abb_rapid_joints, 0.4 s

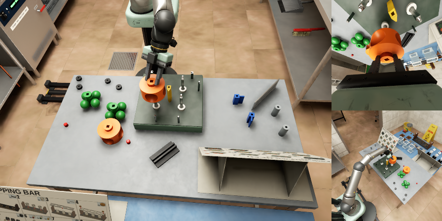R joints -30 50 -21 59 -8 52 51, 767 170 244, 45 -24 -86, 47 88 0, 37. Torso joints 580. Base. Camera 1370 330 912, -56 -11 -82, -10 99 -7
MoveAbsJ [-29.9,49.8,-21.0,58.6,-8.1,52.1,51.1], vmax, fine, tool0;
g_MoveTo 37.1;
Set_torso [580.1];
Set_base [0.0,0.0,0.0];

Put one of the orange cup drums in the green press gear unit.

MoveAbsJ [-30.3,50.2,-21.2,60.2,-8.3,50.2,51.8], vmax, fine, tool0;
g_MoveTo 26.4;
Set_base [0.0,0.2,0.0];
